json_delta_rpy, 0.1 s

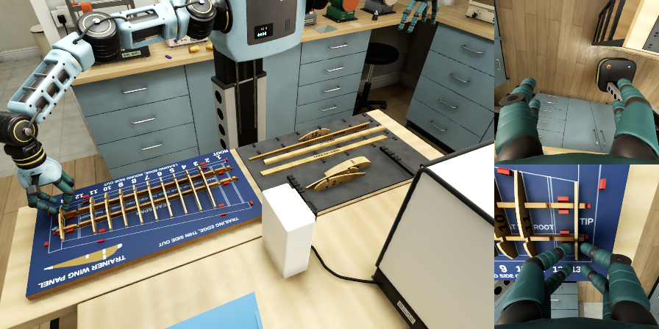R 239 -757 913, 2 0 -100, -18 -98 0, 10, tips 18 -13 131, 19 13 131, -19 13 131, -19 -13 131. L 303 505 1111, 0 0 -100, 0 -100 0, 112, tips 19 66 131, 19 -66 131, -19 -66 131, -19 66 131. Base. Camera 946 -637 1482, -64 40 -66, 55 83 -3

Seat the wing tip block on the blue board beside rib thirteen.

{"right": {"position": {"x": -1.2, "y": -0.4, "z": 1.6}}}
